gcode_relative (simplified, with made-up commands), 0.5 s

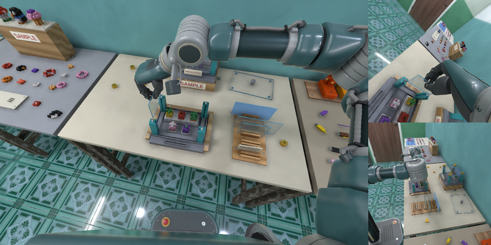R 457 111 181, 14 5 -99, 13 99 7, 0, tips 16 41 125, 24 54 126, 5 54 125, -10 43 56, -22 41 51. Base. Head 2 57. Camera 124 0 541, 55 2 -84, 4 -100 0

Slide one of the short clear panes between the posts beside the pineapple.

G91 G1 X-2.2 Y-1.0 Z-5.6 A-0.3 B-1.1 C-0.1 S0.0
